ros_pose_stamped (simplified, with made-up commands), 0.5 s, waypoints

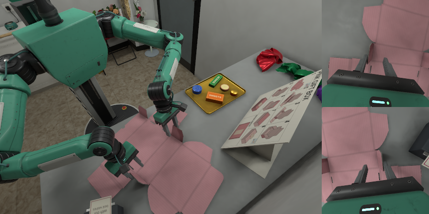R 686 -204 75, 34 9 -94, 2 -100 -9, 48. L 691 29 75, 33 -9 -94, -4 -100 8, 48. Base. Camera 933 -253 695, -46 44 -77, 77 63 -9
right_pose: {position: {x: 0.6859, y: -0.2036, z: 0.0749}, orientation: {x: -0.984, y: 0.000, z: -0.170, w: 0.045}}
right_gripper: {position: 0.0478}
left_pose: {position: {x: 0.6915, y: 0.0288, z: 0.0750}, orientation: {x: 0.985, y: -0.011, z: 0.166, w: 0.042}}
left_gripper: {position: 0.0477}
base: {forward: 0.0000, left: 0.0000, turn_left: 0.000}

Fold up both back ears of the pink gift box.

right_pose: {position: {x: 0.6867, y: -0.1422, z: 0.0450}, orientation: {x: -0.976, y: -0.015, z: -0.168, w: 0.141}}
right_gripper: {position: 0.0148}
left_pose: {position: {x: 0.6905, y: -0.0315, z: 0.0445}, orientation: {x: 0.976, y: -0.027, z: 0.165, w: 0.139}}
left_gripper: {position: 0.0147}
base: {forward: 0.0000, left: 0.0001, turn_left: 0.000}
